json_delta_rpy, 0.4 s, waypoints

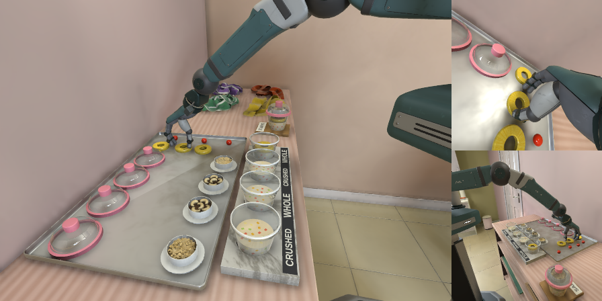R 571 531 25, -3 -3 -100, 71 70 -4, 52, tips 15 13 124, 24 80 125, 6 80 125. Base. Camera -175 596 375, 85 -25 -46, -30 -95 -2

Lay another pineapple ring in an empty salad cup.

{"arm": {"position": {"x": -2.5, "y": -1.3, "z": -4.0}, "rotation": {"roll": 0.5, "pitch": -0.7, "yaw": 0.1}, "thumb": {"thumb_x": 0.0, "thumb_y": 0.0, "thumb_z": 1.0}, "middle": {"middle_x": 0.0, "middle_y": 0.7, "middle_z": 0.1}}, "base": {"forward": -0.2, "left": 0.0, "turn_left": 0.0}}
